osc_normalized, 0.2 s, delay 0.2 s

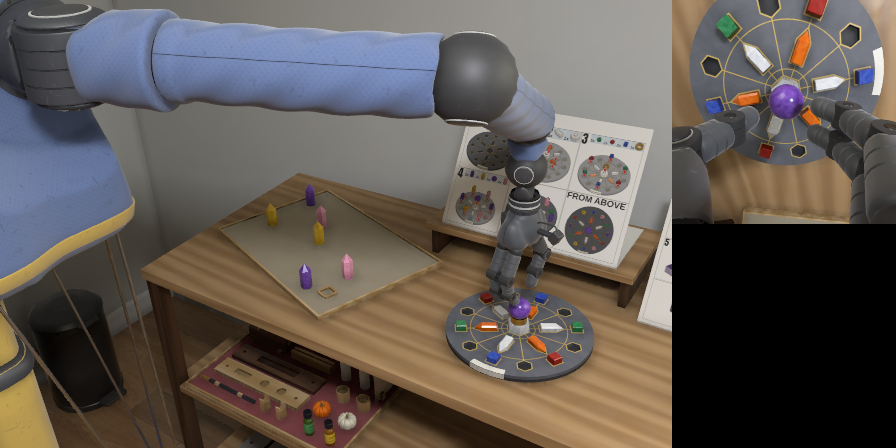R 717 -620 119, 0 -1 -100, -99 15 0, 49, tips 0 -37 176, 15 35 178, -15 35 178. Base. Camera -411 -1238 981, 62 62 -48, 68 -73 -7

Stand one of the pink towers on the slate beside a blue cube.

[0.035, 0.272, 0.119, 0.002, 0.002, 0.043, 0.50, 0.000, 0.009, 0.000, 0.000, -0.008, 0.000, 0.000, -0.009, 0.000, 0.000, 0.000, 0.000]
